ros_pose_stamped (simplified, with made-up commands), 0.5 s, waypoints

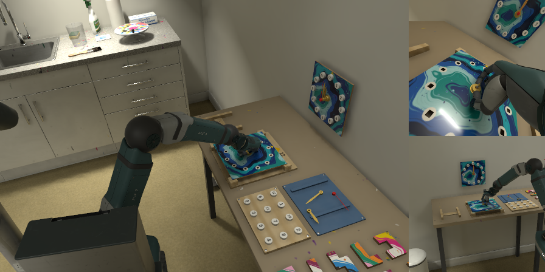R 437 -510 20, 29 6 -96, 22 -98 1, 7, tips 13 32 106, 19 63 109, 7 46 63. Base. Camera -504 -276 872, 79 -5 -61, -13 -99 -9
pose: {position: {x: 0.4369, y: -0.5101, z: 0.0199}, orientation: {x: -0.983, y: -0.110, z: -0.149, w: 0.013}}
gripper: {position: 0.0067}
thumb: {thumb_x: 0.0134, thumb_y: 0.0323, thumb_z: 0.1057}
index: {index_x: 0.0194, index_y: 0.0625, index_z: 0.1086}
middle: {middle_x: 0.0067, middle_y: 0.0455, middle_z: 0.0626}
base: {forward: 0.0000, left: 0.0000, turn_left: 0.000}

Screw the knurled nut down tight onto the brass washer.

pose: {position: {x: 0.4358, y: -0.5103, z: 0.0169}, orientation: {x: -0.978, y: -0.049, z: -0.203, w: 0.011}}
gripper: {position: 0.0000}
thumb: {thumb_x: 0.0234, thumb_y: 0.0509, thumb_z: 0.0951}
index: {index_x: 0.0218, index_y: 0.0425, index_z: 0.0963}
middle: {middle_x: 0.0067, middle_y: 0.0456, middle_z: 0.0625}
